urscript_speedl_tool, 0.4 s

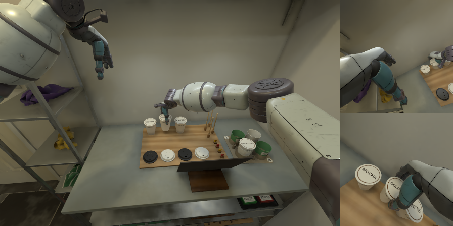R -31 594 766, 0 100 0, -23 0 97, 78, tips 22 8 153, 34 107 154, 9 107 155. L -277 184 574, 0 100 0, 12 0 -99, 119, tips 22 14 152, 30 -130 154, 6 -130 154. Base. Camera 746, 0 59 81, 100 0 0

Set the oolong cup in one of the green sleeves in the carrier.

speedl(in_tool([-0.057, -0.049, -0.191, -0.01, 0.00, 0.02]), a=5) # right
rq_move(119) # right
set_thumb([0.000, 0.000, 0.000]) # right
set_index([0.000, 0.000, 0.000]) # right
set_middle([0.000, 0.000, 0.000]) # right
speedl(in_tool([0.000, 0.000, 0.000, 0.00, 0.00, 0.00]), a=5) # left
rq_move(0) # left
set_thumb([0.000, 0.000, 0.000]) # left
set_index([0.000, 0.000, 0.000]) # left
set_middle([0.000, 0.000, 0.000]) # left
set_base([0.000, 0.000, 0.000])
